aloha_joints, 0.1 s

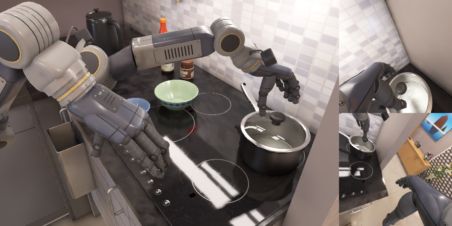R joints -62 73 42 88 -59 -98 -6, 521 16 249, 0 0 -100, 100 0 0, 96, tips 15 -12 123, 21 106 124, 4 106 125, -13 107 122, -28 104 102. L joints 1 85 48 20 -53 -53 23, 809 329 177, 23 -10 -97, -82 -56 -13, 80, tips 15 1 124, 21 -94 126, 4 -95 125, -12 -94 122, -28 -95 107. Torso joints 625. Camera 663 -298 576, -18 79 -58, 98 20 -2
[0.019, 1.492, 0.831, 0.350, -0.922, -0.923, 0.406, 0.84, 0.015, 0.001, 0.124, 0.021, -0.094, 0.126, 0.004, -0.095, 0.125, -0.012, -0.094, 0.122, -0.028, -0.095, 0.107, -1.079, 1.280, 0.726, 1.539, -1.035, -1.713, -0.101, 1.00, 0.015, -0.012, 0.123, 0.021, 0.106, 0.124, 0.004, 0.106, 0.125, -0.013, 0.107, 0.122, -0.028, 0.104, 0.102, 0.625]

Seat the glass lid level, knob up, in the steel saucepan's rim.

[-0.090, 1.454, 0.892, 0.610, -0.909, -1.028, 0.268, 0.84, 0.015, 0.001, 0.124, 0.021, -0.095, 0.126, 0.004, -0.095, 0.125, -0.012, -0.095, 0.122, -0.028, -0.096, 0.107, -1.079, 1.279, 0.727, 1.540, -1.035, -1.712, -0.101, 1.00, 0.015, -0.012, 0.123, 0.021, 0.106, 0.124, 0.004, 0.106, 0.125, -0.013, 0.107, 0.122, -0.028, 0.104, 0.102, 0.625]
